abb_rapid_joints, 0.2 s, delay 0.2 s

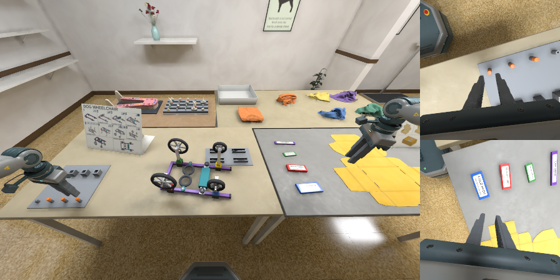R joints 111 73 -123 80 -82 79 -64, 553 -650 210, 0 0 -100, 93 -37 0, 27. L joints 59 84 -81 92 -94 68 1, 452 651 74, 0 0 -100, 13 99 0, 30. Torso joints 805. Base. Head 0 43. Camera 137 0 709, 73 0 -68, 0 -100 0
T_ROB_R: MoveAbsJ [110.9,73.1,-122.7,79.6,-81.7,78.7,-64.3], vmax, fine, tool0;
T_ROB_R: g_MoveTo 27.4;
T_ROB_L: MoveAbsJ [59.0,84.5,-80.9,92.1,-93.8,68.3,0.8], vmax, fine, tool0;
T_ROB_L: g_MoveTo 30.2;
Set_torso [804.6];
Set_base [0.0,0.0,0.0];
Set_head [-0.1,42.8];

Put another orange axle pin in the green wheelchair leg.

T_ROB_L: MoveAbsJ [58.5,84.4,-81.2,91.8,-94.1,67.4,0.8], vmax, fine, tool0;
Set_base [0.0,0.2,0.0];
